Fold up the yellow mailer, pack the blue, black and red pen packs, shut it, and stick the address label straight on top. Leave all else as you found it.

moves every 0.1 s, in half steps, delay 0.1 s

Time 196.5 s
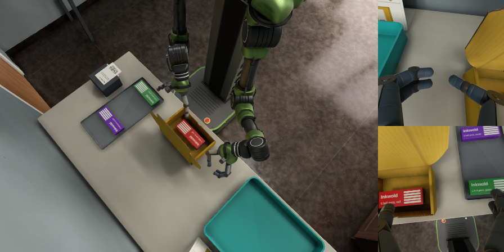C571 R488750368466589468433501574126t500406633i512593634m488593634e494764456 L533759292447569450431499573026t500522630i512479630m488478630e572765381

hold
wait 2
Rt500503502i500497502m500497502
Rt500509506i500491506m500491506
Rt500515510i500485510m500485510
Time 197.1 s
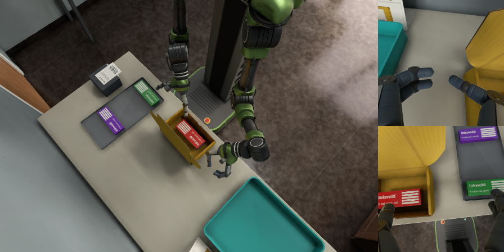C571 R487750368465588468433500574126t500406633i512593635m488593634e494765457 L533759292447569450431499572026t500522630i512479630m488478630e572765381

Rt500516510i500484510m500484510
Rm500488508
Rm500493504
hold
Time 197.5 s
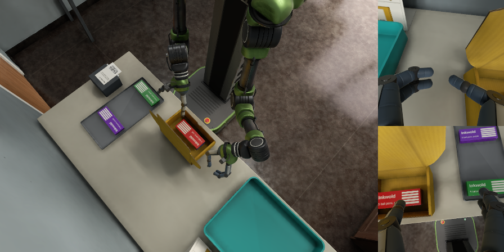C571 R487750368465588469433500574126t500423644i512577645m488577645e494765457 L533759292447569450431499572026t500522630i512479630m488478630e572765381

hold
R501498502
R501488502e500490500 L501488502e500490500
R501472502e500474500 L501472502e500474500
R501452502e499456498 L501450502e499456498
